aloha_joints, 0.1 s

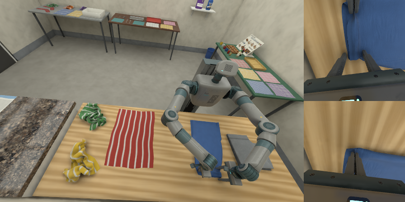R joints 98 30 -99 78 -73 76 -45, 714 -146 821, 0 24 -97, -100 1 0, 3. L joints 102 3 -113 54 117 -80 -44, 733 -3 815, -6 -5 -100, -100 1 6, 59. Torso joints 532. Base. Camera 865 -602 1752, -63 5 -77, -5 99 11
[1.780, 0.055, -1.969, 0.948, 2.049, -1.394, -0.775, 0.46, 1.702, 0.531, -1.727, 1.354, -1.276, 1.331, -0.778, 0.02, 0.532, 0.000, 0.000, 0.000]

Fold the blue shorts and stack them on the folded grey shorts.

[1.776, 0.055, -1.969, 0.949, 2.046, -1.389, -0.774, 0.46, 1.701, 0.530, -1.727, 1.352, -1.276, 1.330, -0.780, 0.00, 0.532, 0.000, 0.000, 0.000]
